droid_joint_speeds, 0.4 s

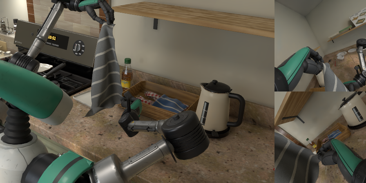R joints 137 38 -132 120 -8 -39 -148, 575 23 1095, 35 93 -13, 94 -35 0, 0, tips 15 47 121, 21 56 126, 4 56 124, -13 51 122, -28 53 109. L joints 123 17 -34 30 114 -92 -32, 563 99 1403, -1 -69 -73, -25 70 -66, 0, tips 14 -46 121, 22 -58 125, 4 -55 123, -13 -53 122, -27 -55 110. Torso joints 202. Base. Camera -314 -604 1638, 77 48 -42, 55 -84 4

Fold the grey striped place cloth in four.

[0.16, 0.18, -0.05, -0.13, -0.16, 0.70, -0.08, 1.00, 0.000, 0.000, 0.000, 0.000, 0.000, 0.000, 0.000, 0.000, 0.000, 0.000, 0.000, 0.000, 0.000, 0.000, 0.000, -0.21, 0.23, 0.00, 0.59, -0.06, 0.22, 0.31, 1.00, 0.000, 0.000, 0.000, 0.000, 0.000, 0.000, 0.000, 0.000, 0.000, 0.000, 0.000, 0.000, 0.000, 0.000, 0.000, 0.000, 0.000, 0.000, 0.000]
